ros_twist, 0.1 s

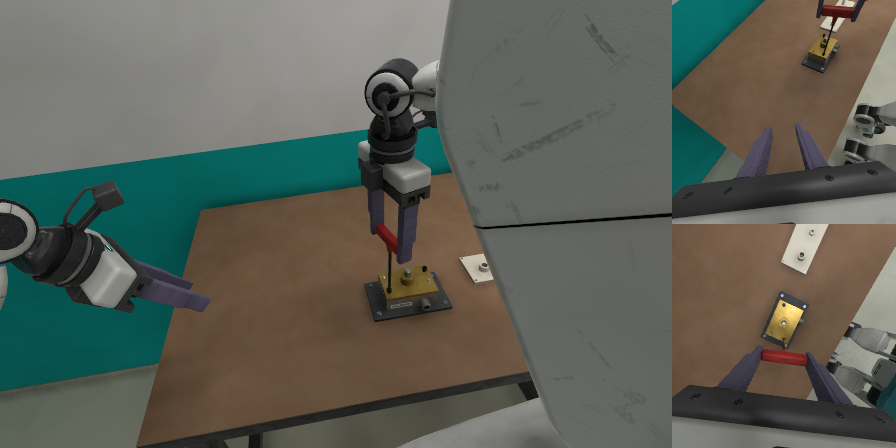R 512 -37 184, 1 0 -100, -98 -19 -1, 77. L 496 299 181, 30 -45 -84, -83 -56 0, 42. Base. Camera 76 136 586, 78 -15 -61, -24 -97 -8

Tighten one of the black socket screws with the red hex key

right_twist: {linear: {x: -0.001, y: -0.007, z: 0.010}, angular: {x: -0.02, y: -0.02, z: 1.78}}
right_gripper: {position: 0.067}
left_twist: {linear: {x: 0.000, y: 0.000, z: 0.000}, angular: {x: 0.00, y: 0.00, z: 0.00}}
left_gripper: {position: 0.042}
cmd_vel: {linear: {x: 0.000, y: 0.000}, angular: {z: 0.00}}
